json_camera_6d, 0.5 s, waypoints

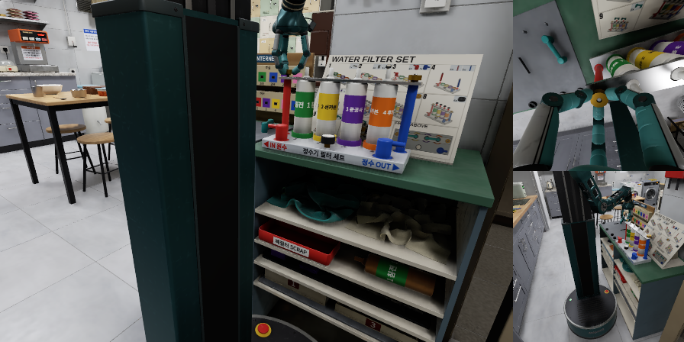R 89 -291 806, -2 94 35, 19 35 -92, 20, tips 0 -18 151, 17 10 151, -14 8 152. Base. Camera 983, 2 -94 -35
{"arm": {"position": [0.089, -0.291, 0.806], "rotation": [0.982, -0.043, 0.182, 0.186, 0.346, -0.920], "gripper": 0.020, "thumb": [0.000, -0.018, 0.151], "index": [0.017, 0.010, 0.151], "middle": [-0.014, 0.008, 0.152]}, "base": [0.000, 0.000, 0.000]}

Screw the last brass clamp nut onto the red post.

{"arm": {"position": [0.090, -0.293, 0.806], "rotation": [0.928, -0.105, 0.357, 0.372, 0.329, -0.868], "gripper": 0.027, "thumb": [0.000, -0.022, 0.152], "index": [0.020, 0.012, 0.152], "middle": [-0.017, 0.010, 0.152]}, "base": [0.000, 0.000, 0.000]}
